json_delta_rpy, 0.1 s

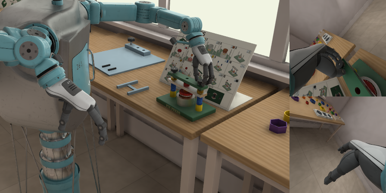R 271 -479 258, 0 0 -100, 96 -29 0, 96, tips 15 -12 123, 21 106 124, 4 106 125. L 582 117 155, 0 -1 -100, -61 79 -1, 36, tips 14 -22 125, 24 -72 126, 7 -73 125. Base. Camera 496 -1176 710, -9 89 -44, 99 11 1

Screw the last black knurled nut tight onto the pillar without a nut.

{"left": {"position": {"x": 0.3, "y": -0.4, "z": -0.3}, "rotation": {"roll": 0.0, "pitch": -0.1, "yaw": 9.4}, "middle": {"middle_x": 0.0, "middle_y": 1.2, "middle_z": 1.0}}}
